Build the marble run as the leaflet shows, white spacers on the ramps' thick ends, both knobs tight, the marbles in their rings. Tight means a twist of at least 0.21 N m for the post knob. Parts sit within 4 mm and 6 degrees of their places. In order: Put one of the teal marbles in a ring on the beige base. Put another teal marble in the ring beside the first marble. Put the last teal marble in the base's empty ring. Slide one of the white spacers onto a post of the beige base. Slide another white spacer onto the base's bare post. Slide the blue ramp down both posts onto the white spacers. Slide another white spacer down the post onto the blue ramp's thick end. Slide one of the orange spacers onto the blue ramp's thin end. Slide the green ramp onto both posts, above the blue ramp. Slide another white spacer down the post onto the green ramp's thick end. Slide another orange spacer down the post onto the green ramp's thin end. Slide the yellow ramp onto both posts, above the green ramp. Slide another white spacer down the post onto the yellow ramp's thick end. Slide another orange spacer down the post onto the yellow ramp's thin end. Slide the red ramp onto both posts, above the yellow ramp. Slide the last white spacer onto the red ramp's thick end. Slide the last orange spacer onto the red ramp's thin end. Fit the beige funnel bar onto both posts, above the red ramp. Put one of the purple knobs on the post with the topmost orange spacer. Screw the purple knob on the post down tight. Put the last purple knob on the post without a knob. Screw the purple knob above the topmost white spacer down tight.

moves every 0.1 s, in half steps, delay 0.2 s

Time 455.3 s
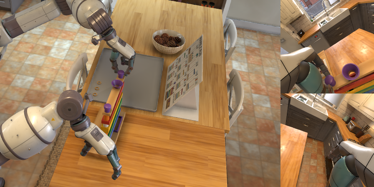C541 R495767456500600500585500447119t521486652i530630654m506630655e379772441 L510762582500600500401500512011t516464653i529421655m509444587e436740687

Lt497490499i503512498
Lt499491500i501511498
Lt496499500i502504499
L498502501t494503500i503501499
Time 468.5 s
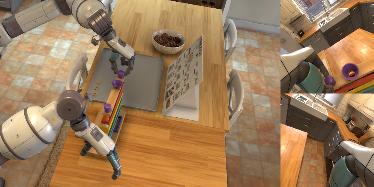C541 R495767456500600500585500447119t521486652i530630654m506630655e379772441 L510762582500600500401500512013t521466653i523421655m509444587e436740687

Lt494491499i506508498
Lt493490499i506509498
Lt494490499i506511498
Lt496490499i505512498
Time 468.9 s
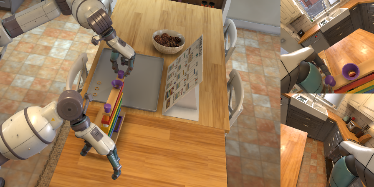C541 R495767456500600500585500447119t521486652i530630654m506630655e379772441 L510762582500600500401500512008t513462654i532422656m509444587e436740687

Lt497490499i503512498
hold
Lt496500500i503503499
Lt495503500i504501499
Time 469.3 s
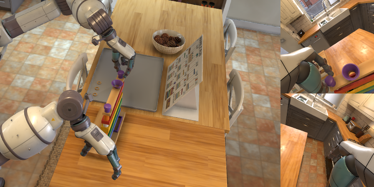C541 R495767456500600500585500447119t521486652i530630654m506630655e379772441 L510762582500600500401500512000t506456653i540427656m509444587e436740687

Lt497506500i502499499
Lt503508500i495495499
Lt512510500i488492500
Lt517509500i484493500
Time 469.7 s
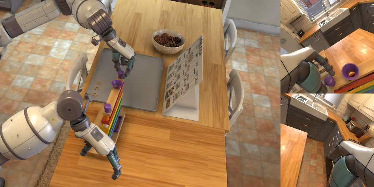C541 R495767456500600500585500447119t521486652i530630654m506630655e379772441 L510762582500600500401500512006t504461653i541425655m509444587e436740687

Lt514505500i487497500
Lt508499500i493502500
Lt503493499i498507499
Lt501491499i500509499
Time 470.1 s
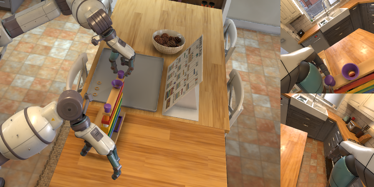C541 R495767456500600500585500447119t521486652i530630654m506630655e379772441 L510762582500600500401500512017t521469653i524419655m509444587e436740687

Lt499493499
Lt498493499i502507499
Lt497493499i504507498
Lt495492499i506508498
Lt493491499i506509498
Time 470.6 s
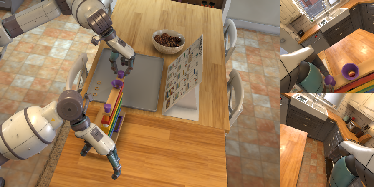C541 R495767456500600500585500447119t521486652i530630654m506630655e379772441 L510762582500600500401500512013t521466653i525421656m509444587e436740687

Lt494490499i506510498
Lt495489499i505511498
Lt496490499i503512498
Lt498491500i501512498
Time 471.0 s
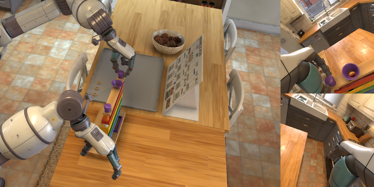C541 R495767456500600500585500447119t521486652i530630654m506630655e379772441 L510762582500600500401500512007t511461653i534423656m509444587e436740687

Lt496499500i502505499
Lt495502500i503502499
Lt496504500i503500499
Lt501507500i499497499
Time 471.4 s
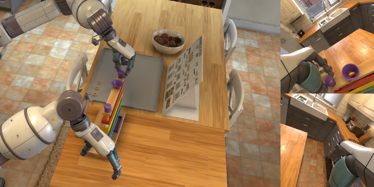C541 R495767456500600500585500447119t521486652i530630654m506630655e379772441 L510762582500600500401500512001t504457653i541427656m509444587e436740687

Lt509509500i491493499
Lt516510500i485492500
Lt516507500i485494500
Lt510502500i491500500
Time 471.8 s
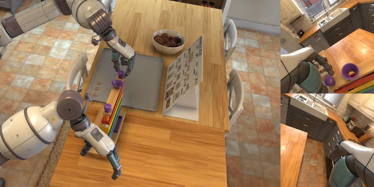C541 R495767456500600500585500447119t521486652i530630654m506630655e379772441 L510762582500600500401500512011t509464654i536421655m509444587e436740687

Lt504495499i496505499
Lt501492499i499509499
Lt499492499i500508499
Li502507499
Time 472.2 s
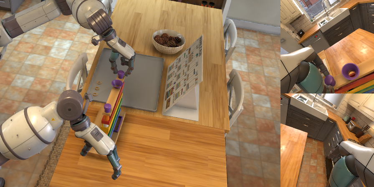C541 R495767456500600500585500447119t521486652i530630654m506630655e379772441 L510762582500600500401500512014t522467653i524420655m509444587e436740687

Lt497493499i503507499
Lt496492499i505507499
Lt494491499i506508498
Lt494490499i507510498
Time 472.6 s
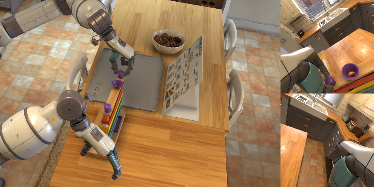C541 R495767456500600500585500447119t521486652i530630654m506630655e379772441 L510762582500600500401500512012t520465654i526421656m509444587e436740687

Lt494490499i506511498
Lt496490499i504512498
Lt497490499i501512498
Lt496497500i502505499
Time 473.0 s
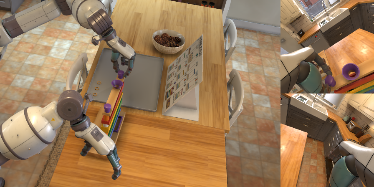C541 R495767456500600500585500447119t521486652i530630654m506630655e379772441 L510762582500600500401500512006t510460654i536424656m509444587e436740687

Lt496501500i503503499
Lt496503500i504501499
Lt498505500i500498499
Lt505508500i494494499
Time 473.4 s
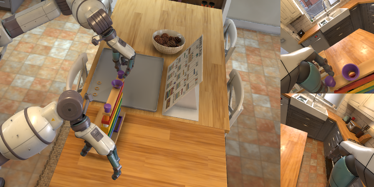C541 R495767456500600500585500447119t521486652i530630654m506630655e379772441 L510762582500600500401500512001t504457653i542427656m509444587e436740687

Lt513510500i487492500
Lt517509500i484493500
Lt513504500i488498500
Lt507498499i494503499
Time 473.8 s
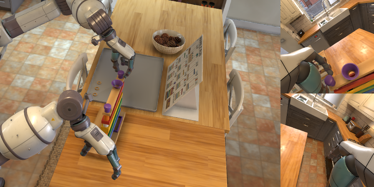C541 R495767456500600500585500447119t521486652i530630654m506630655e379772441 L510762582500600500401500512016t515468654i530418655m509444587e436740687

Lt502493499i498508499
Lt501491499i500509499
Lt499493499i501507499
Lt499493499
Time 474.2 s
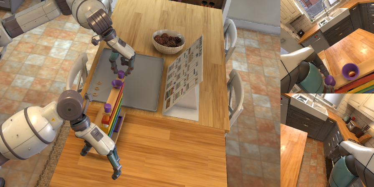C541 R495767456500600500585500447119t521486652i530630654m506630655e379772441 L510762582500600500401500512013t522466653i523421655m509444587e436740687

Lt498493499i502507499
Lt498493499i503507499
L500502500t497493499
Lt497493499i503507498
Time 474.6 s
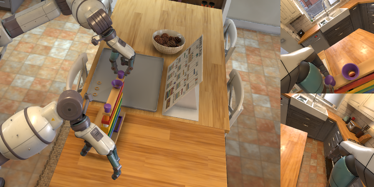C541 R495767456500600500585500447119t521486652i530630654m506630655e379772441 L510762582500600500401500512013t521466654i524421655m509444587e436740687

Lt497493499i503508498
Lt498493499i503508498
Lt498493499
Lt498501500i502500500
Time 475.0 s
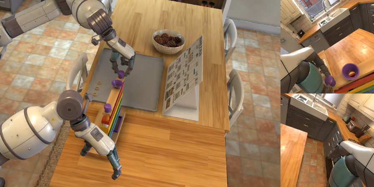C541 R495767456500600500585500447119t521486652i530630654m506630655e379772441 L510762582500600500401500512011t517464654i528422656m509444587e436740687

Lt498504500i502497500
Lt499505500
Lt501504499i498498499
Lt504503500i495498500
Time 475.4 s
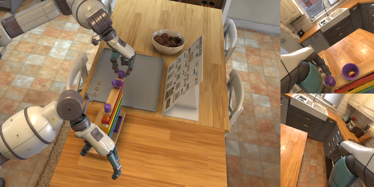C541 R495767456500600500585500447119t521486652i530630654m506630655e379772441 L510763582500600500401500512015t514467654i531419656m509444587e436740687

Lt507502500i494498500
Lt506500500i495500500
Lt504497499i497503499
Lt502493499i499506499
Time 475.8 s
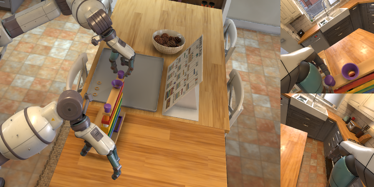C541 R495767456500600500585500447119t521486652i530630654m506630655e379772441 L510763582500600500401500512019t520470654i526417655m509444587e436740687

Lt501491499i500509499
Lt499492499i501508499
hold
hold
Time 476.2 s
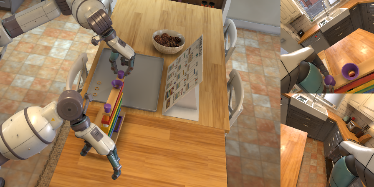C541 R495767456500600500585500447119t521486652i530630654m506630655e379772441 L510762582500600500401500512013t522466653i524421655m509444587e436740687

hold
Lt499493499i502507498
hold
Lt498493499
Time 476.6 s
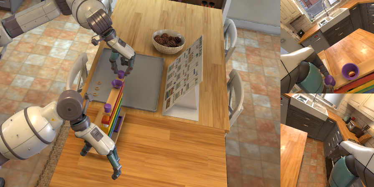C541 R495767456500600500585500447119t521486652i530630654m506630655e379772441 L510762582500600500401500512013t521466653i524421655m509444587e436740687

hold
hold
Lt499500500i501500500
Lt499503500i501497500
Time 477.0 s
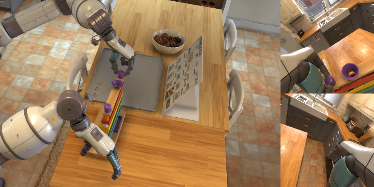C541 R495767456500600500585500447119t521486652i530630654m506630655e379772441 L510762582500600500401500512012t520465654i525421655m509444587e436740687

Lt499504500i501496500
Lt500503500
Lt501502500i499499500
Lt502501500i498500500
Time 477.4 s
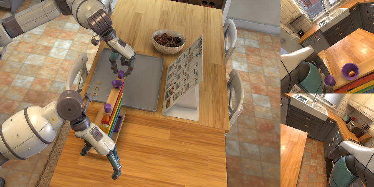C541 R495767456500600500585500447119t521486652i530630654m506630655e379772441 L510763582500600500401500512018t519469654i526417655m509444587e436740687

Lt503501500
Lt502498500i499502500
Lt501495499i499505499
Lt501491499i500508499
Lt501491499i500508499
Lt499493499i501507499
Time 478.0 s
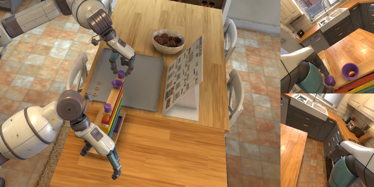C541 R495767456500600500585500447119t521486652i530630654m506630655e379772441 L510763582500600500401500512015t522467653i524420655m509444587e436740687

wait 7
Li502507499
Lt500496499i501504499
Lt500501500i501499500
Lt499504500i500496500
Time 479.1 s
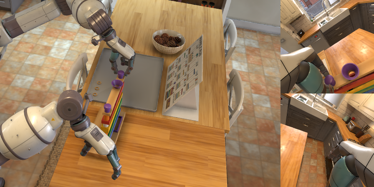C541 R495767456500600500585500447119t521486652i530630654m506630655e379772441 L510762582500600500401500512013t521466654i524421656m509444587e436740687

hold
Lt500503500
Lt501501500
hold
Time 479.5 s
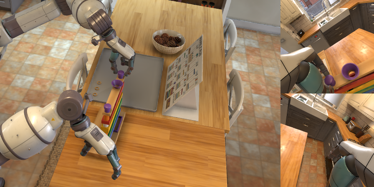C541 R495767456500600500585500447119t521486652i530630654m506630655e379772441 L510763582500600500401500512019t521470654i524417656m509444587e436740687

Lt499500500
Lt500499500i499499500m500501504
Li498498499m500501506
Lm500501505
Lt500501500i499497500m500500503
Lt500510502i500487502m499500513
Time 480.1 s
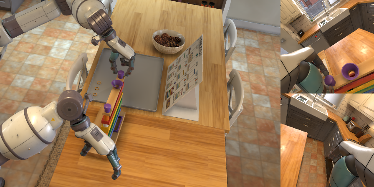C541 R495767456500600500585500447119t521486652i530630654m506630655e379772441 L510763582500600500401500512018t521469654i523416655m509445592e436740687

Lt500525502i504472502m498482542
Lt501533500i507471501m497447557
Lt501530497i507476498m499431543
Li507485498m503444517
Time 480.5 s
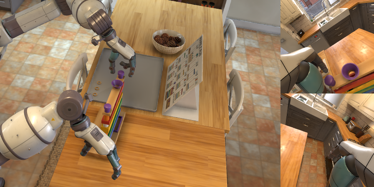C541 R495767456500600500585500447119t521486652i530630654m506630655e379772441 L510763582500600500401500512065t521493656i526389657m506426638e436740687

Lt500511497i505488497m503475502
Lm502491499
hold
Lt500493501i500505500m500502499
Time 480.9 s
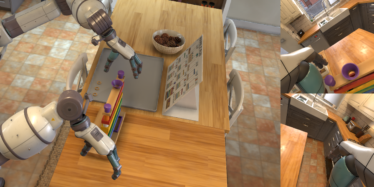C541 R495767456500600500585500447119t521486652i530630654m506630655e379772441 L510763582500600500401500512119t522512652i534371654m509372655e436740687

Lt500488502i500509501m500507500
Lt500487501i500510500m500509500
Lt500488500i500509500m500510500
Lt499489500i500510500m500510500
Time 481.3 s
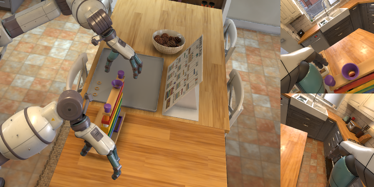C541 R495767456500600500585500447119t521486652i530630654m506630655e379772441 L510763582500600500401500512099t522500653i534382655m509379654e436740687

Lt499489500i500510500m500511500
Lt500489500i500510500m500511500
Lt500489500i500510500m500511500
Lt500490500i500511500m500510500
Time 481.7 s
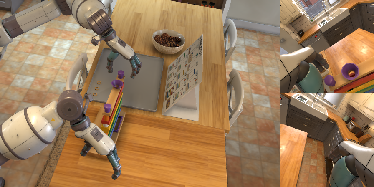C541 R495767456500600500585500447119t521486652i530630654m506630655e379772441 L510763582500600500401500512075t521488653i534393654m509391654e436740687

Lt500491500i500511500m500510500
Lt500492500i500511500m500511500
Lt500492500i500511500m500511500
Lt500498500i500505500m500510500
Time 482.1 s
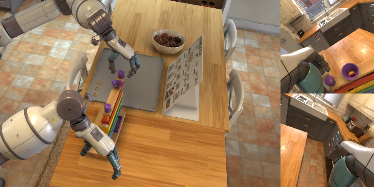C541 R495767456500600500585500447119t521486652i530630654m506630655e379772441 L510763582500600500401500512050t521476653i534407655m509405654e436740687

Lt500498500i500504500m500504500
Lt500497500m500503500
Lm500501500
Lt501500500
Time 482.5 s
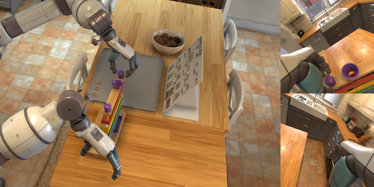C541 R495767456500600500585500447119t521486652i530630654m506630655e379772441 L510763582500600500401500512038t521472653i534414655m509413654e436740687

Lt500499500
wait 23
L499498498
L501498496
hold
hold
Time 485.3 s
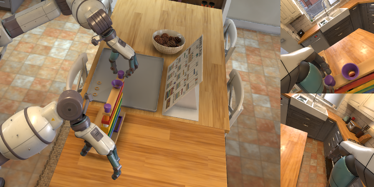C541 R495767456500600500585500447119t521486652i530630654m506630655e379772441 L510762582500600500401500512035t521469653i534415655m509414654e436740687

hold
Lt500499500i500501500
Lt500495500i500504500m500504500
Lt500495500i500505500m500505500
Lt500499500i500505500m500505500
Lt500501500i500505500m500505500
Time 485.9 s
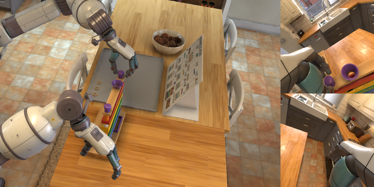C541 R495767456500600500585500447119t521486652i530630654m506630655e379772441 L510762582500600500401500512029t521467654i534418655m509417654e436740687

Li500505500m500505500
Li500505500m500505500
Li500500499m501505500
Li500499500m501505500
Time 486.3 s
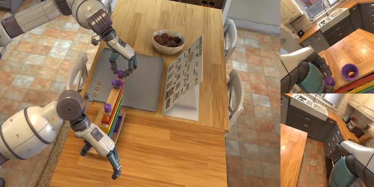C541 R495767456500600500585500447119t521486652i530630654m506630655e379772441 L510762582500600500401500512026t521469654i534423655m509423654e436740687

Lm500505500
Lm500502500
Lt501489498i499504499m499503498
Lt502482495i499508497m499506496
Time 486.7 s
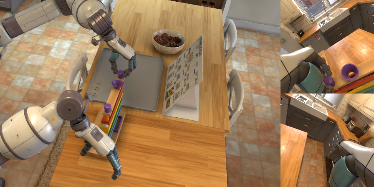C541 R495767456500600500585500447119t521486652i530630654m506630655e379772441 L510762582500600500401500512022t521468654i534422655m509428655e436740687

Lt502478494i499509497m499509496
Lt502476493i498511496m499509496
Lt502474492i498513496m500510496
Lt502476493i498512496m500508496
Lt503473491i498513495m500509495
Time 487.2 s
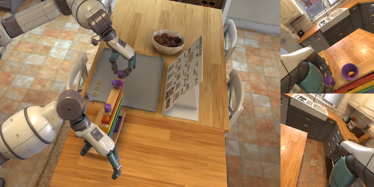C541 R495767456500600500585500447119t521486652i530630654m506630655e379772441 L510762582500600500401500512018t521465653i534423654m509430653e436740687

Lt503469490i497515495m499511495
Lt503468489
hold
Li497516494
L502500499500512500500
L502500499500526500500
L502500499500534500500
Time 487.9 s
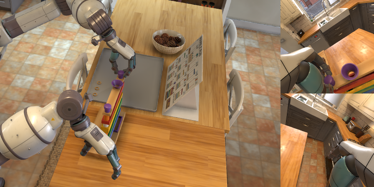C541 R495767456500600500585500447119t521486652i530630654m506630655e379772441 L510762582500600500401500515017t521464653i533423654m508430653e436740687

L499500498498536501500t503470490
L499500498498536501500i498516495m500510495e504520515
L499500498500536500500t502475492i498514496m500508496
L499500498500536500500t501479493i498512496m500507497
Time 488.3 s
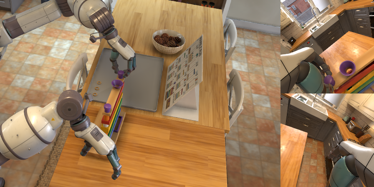C541 R495767456500600500585500447119t521486652i530630654m506630655e379772441 L510762582500600500407500536017t521464653i533423654m508430653e437745691

L499500498499536502500
L500500500499536502500t502475492i498514495m499509496
L498500499500536500500t501477493i498513496m499508496
L498500499500536500500t502474492i498515495m499510496e506516500
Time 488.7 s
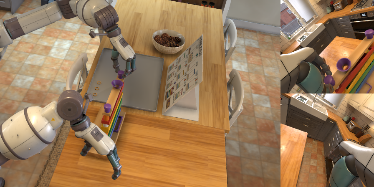C541 R495767456500600500585500447119t521486652i530630654m506630655e379772441 L510762582500600500419500558018t521464653i533422655m509430654e439750692

L498500499500534500500t501479494i498513496m500507497
L498500501501524502500t502476492i498514495m500509496
Lt502473490i497516494m500510495
Lt502470489i497518494m499512494
